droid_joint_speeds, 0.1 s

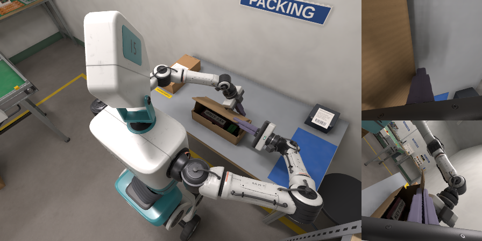R joints 90 71 -121 92 11 70 9, 423 -195 200, 4 100 0, 67 -2 74, 2. L joints 88 -7 -100 54 -83 53 -30, 566 -177 78, 19 -42 -89, 98 5 19, 0. Torso joints 323. Base. Camera -110 -385 976, 40 43 -81, 62 -78 -10

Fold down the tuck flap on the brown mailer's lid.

[-0.16, 0.07, 0.06, 0.06, -0.06, -0.02, -0.47, 1.00, 0.00, 0.00, 0.00, 0.00, 0.00, 0.00, 0.00, 1.00, -0.001, 0.000, 0.000, 0.00]
